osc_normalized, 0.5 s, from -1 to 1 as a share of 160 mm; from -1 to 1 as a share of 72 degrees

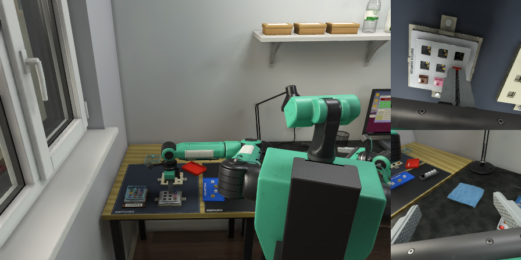R 515 -90 245, 51 80 -31, 86 -48 17, 110. L 328 608 41, -1 0 -100, 94 35 -1, 3. Base. Camera -805 72 924, 86 31 -42, 33 -94 -1

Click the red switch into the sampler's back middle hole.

[-0.002, -0.007, 0.001, 0.000, 0.000, 0.000, -1.00, -0.004, -0.006, -0.096, -0.003, -0.003, 0.000, 0.92, 0.000, 0.000, 0.000]
